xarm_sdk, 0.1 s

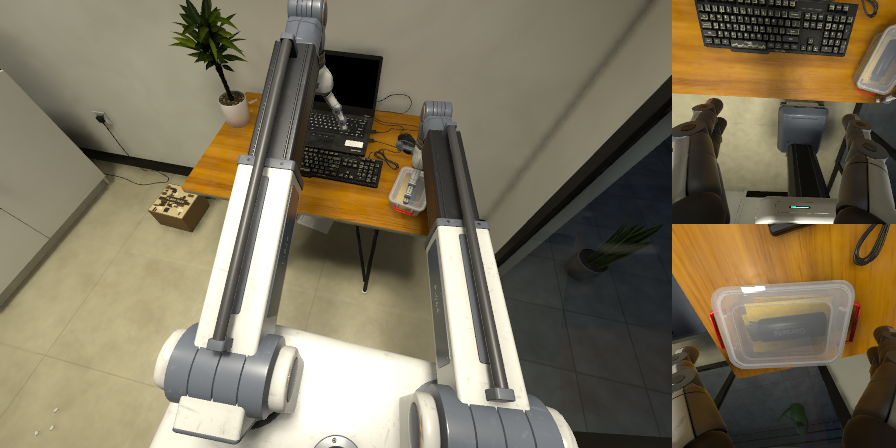R 696 -87 87, 0 -1 -100, 98 -20 0, 126, tips 0 -97 130, 12 96 133, -12 95 133. L 637 211 303, 0 0 -100, 0 -100 0, 126, tips 0 75 145, 12 -74 147, -12 -74 147. Camera 30 16 791, 53 12 -84, 22 -97 0
right.set_servo_cartesian([696.0, -87.3, 86.7, 179.7, 0.5, 78.3])
right.set_gripper_position(850)
right.move_thumb(0.0, -97.0, 130.3)
right.move_index(11.5, 95.7, 133.1)
right.move_middle(-11.5, 95.4, 133.1)
left.set_servo_cartesian([637.1, 210.9, 303.4, -179.9, 0.1, 0.0])
left.set_gripper_position(850)
left.move_thumb(0.0, 75.2, 145.4)
left.move_index(11.5, -74.1, 146.5)
left.move_middle(-11.5, -74.1, 146.5)

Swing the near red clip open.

right.set_servo_cartesian([696.1, -87.4, 86.7, 179.8, 0.5, 78.8])
right.move_thumb(0.0, -93.8, 133.2)
right.move_index(11.5, 93.9, 134.1)
right.move_middle(-11.5, 93.1, 134.6)
left.set_servo_cartesian([637.1, 210.9, 303.3, -179.9, 0.0, 0.0])
